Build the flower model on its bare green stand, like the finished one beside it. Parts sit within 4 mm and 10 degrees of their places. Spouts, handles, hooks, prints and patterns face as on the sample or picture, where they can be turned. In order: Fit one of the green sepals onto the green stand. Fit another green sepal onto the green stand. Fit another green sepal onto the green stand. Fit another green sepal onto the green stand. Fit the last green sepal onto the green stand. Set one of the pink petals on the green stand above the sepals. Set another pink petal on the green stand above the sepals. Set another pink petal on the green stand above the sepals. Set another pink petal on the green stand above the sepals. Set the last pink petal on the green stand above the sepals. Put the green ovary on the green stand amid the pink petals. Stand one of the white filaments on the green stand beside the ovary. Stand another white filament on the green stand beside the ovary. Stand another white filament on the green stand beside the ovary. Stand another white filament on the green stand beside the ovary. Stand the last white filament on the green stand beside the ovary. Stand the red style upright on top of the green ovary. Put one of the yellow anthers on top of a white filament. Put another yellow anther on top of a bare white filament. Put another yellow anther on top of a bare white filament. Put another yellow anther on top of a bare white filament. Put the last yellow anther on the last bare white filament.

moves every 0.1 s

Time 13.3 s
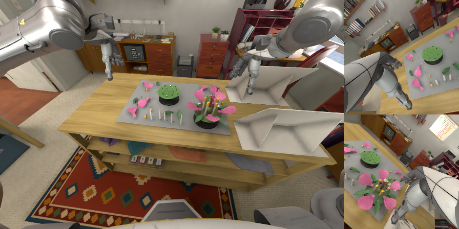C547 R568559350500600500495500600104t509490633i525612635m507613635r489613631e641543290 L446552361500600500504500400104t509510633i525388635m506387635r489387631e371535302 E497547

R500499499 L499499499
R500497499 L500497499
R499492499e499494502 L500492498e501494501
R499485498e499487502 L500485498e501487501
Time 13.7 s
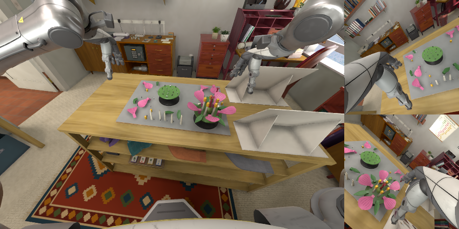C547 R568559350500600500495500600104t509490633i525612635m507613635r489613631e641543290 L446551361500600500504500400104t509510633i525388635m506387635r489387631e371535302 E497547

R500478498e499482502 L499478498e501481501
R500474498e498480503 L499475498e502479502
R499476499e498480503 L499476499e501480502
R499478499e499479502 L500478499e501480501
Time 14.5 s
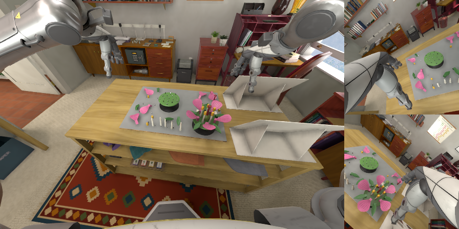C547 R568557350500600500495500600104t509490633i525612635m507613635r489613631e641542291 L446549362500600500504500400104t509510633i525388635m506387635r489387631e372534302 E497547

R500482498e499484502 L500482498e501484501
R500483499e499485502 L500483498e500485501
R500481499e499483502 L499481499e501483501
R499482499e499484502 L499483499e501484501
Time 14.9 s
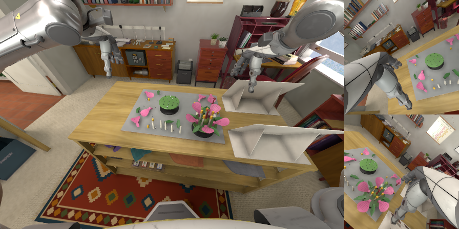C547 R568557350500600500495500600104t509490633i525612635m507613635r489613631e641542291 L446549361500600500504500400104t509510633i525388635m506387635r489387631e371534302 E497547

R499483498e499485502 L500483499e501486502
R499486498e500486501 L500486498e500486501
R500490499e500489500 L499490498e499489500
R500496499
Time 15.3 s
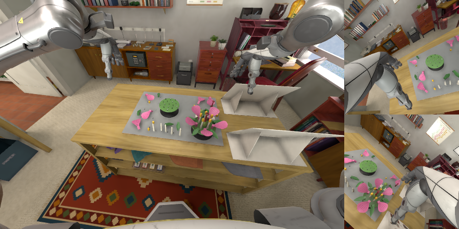C547 R568559350500600500495500600104t509490633i525612635m507613635r489613631e641543290 L446551361500600500504500400104t509510633i525388635m506387635r489387631e371535302 E497547

L500499499
hold
hold
hold
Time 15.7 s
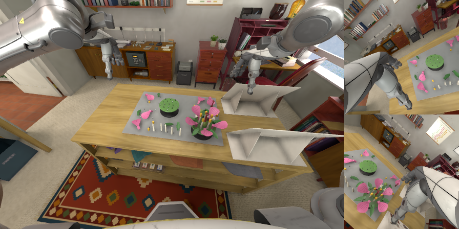C547 R568559350500600500495500600104t509490633i525612635m507613635r489613631e641543290 L446551361500600500504500400104t509510633i525388635m506387635r489387631e371535302 E497547

Re501494498
Re504479490 L499499498
Re504470486
Re503468485
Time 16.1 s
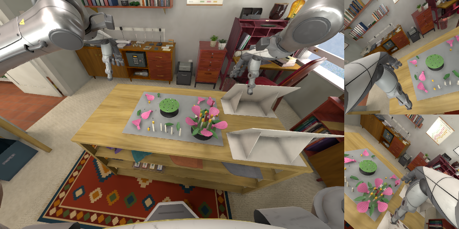C547 R568559350500600499496501600104t509490633i525612635m507613635r489613631e642535286 L446552361500600500504500400104t509510633i525388635m506387635r489387631e371535302 E497547

Re501471487
Re500474488
Re499478490
Re498478491
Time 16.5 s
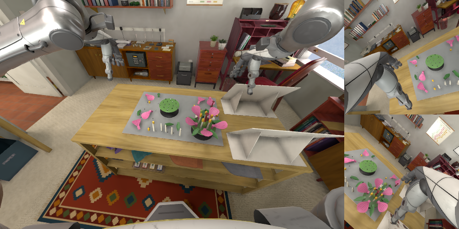C547 R568560350500600499496501600104t509490633i525612635m507613635r489613631e643524280 L446552361500600500504500400104t509510633i525388635m506387635r489387631e371535302 E497547

Re497479492
Re497481493
Re496483494
Re496484495
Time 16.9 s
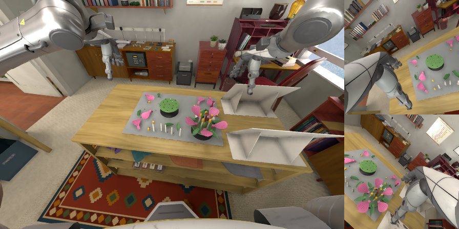C547 R568559350500600500495500600104t509490633i525612635m507613635r489613631e642515276 L446552361500600500504500400104t509510633i525388635m506387635r489387631e371535302 E497547

Re496486496
hold
hold
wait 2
Ri498500500m499486499r500495501
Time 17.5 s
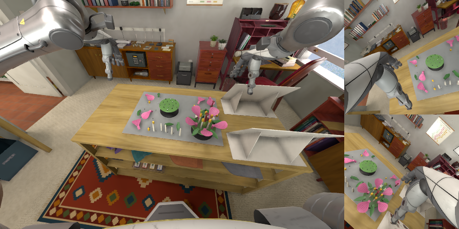C547 R568559350500600500496500600104t509490633i525612635m507613635r489613631e641511275 L446552361500600500504500400104t509510633i525388635m506387635r489387631e371535302 E497547

Ri495500500m498458489r499471498
Ri493500500m500441463r499437474
Ri494500499m501455449r500440447
Rm502480461r505468450
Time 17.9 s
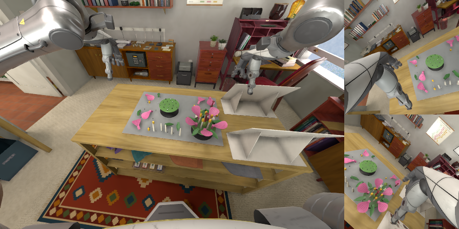C547 R568559350500600500496500600078t509490633i519612635m505557609r485559616e641511275 L446552361500600500504500400104t509510633i525388635m506387635r489387631e371535302 E497547

Rr502493472
Rm500499495r500499491
Rr500500494
R497498499t501505501i499500500r500501496
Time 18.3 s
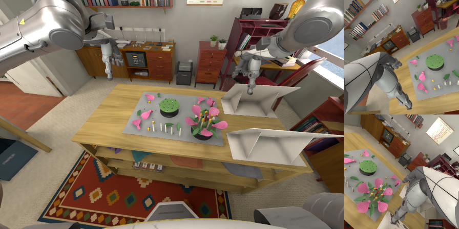C547 R568559350500600500496500600071t509490633i517608636m506547580r489542574e641511275 L446552361500600500504500400104t509510633i525388635m506387635r489387631e371535302 E497547

R492497501500499501500t501508501i499497500
R485503505500499502500t502510501i500494500
R476520509499498503500t502510500i501491500
R471535511499497504500t501509500i500491500
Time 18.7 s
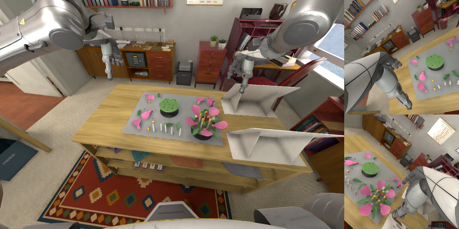C547 R562563353497600499494501600056t511502634i516600636m506547580r490543572e639512281 L446551362500600500504500400104t509510633i525388635m506387635r489387631e371535302 E497547

R469541512499497504500t502509500i500491500e486509533
R469541511499497504500t502509500i500491500e485510533
R469540510500497505500t502509500i500491500e483513533
R469541510500498505500t502509500i500491500
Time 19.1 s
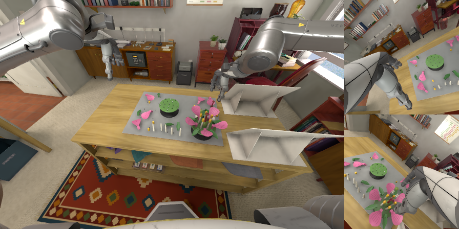C547 R548580358491600497489502599038t512513634i516588636m506547580r490543572e633516294 L446552361500600500504500400104t509510633i525388635m506387635r489387631e371535301 E497547

R470541510500498505500t502509500i500490499
R470541511500497505500t501508500i500494499
R470541512500497504500t501507500i500494500
R470541512500497504500t499501499i500494499r500500499
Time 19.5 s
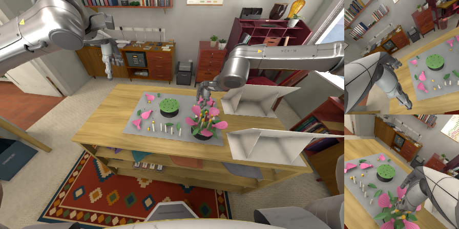C547 R535598363485599495485503599023t514523634i516579635m506547580r490543572e625525308 L446552361500600500504500400104t509510633i525388635m506387635r489387631e371535302 E497547

R469541511500497505500t500498500i499500500r499500500
R470541511500498505500t500501500i500499500
R470541511500498505500t501507499i501494499m500500499r500500499e476531524
R470542511500497505500t500501500i500499500m500501500r501500500e473531523
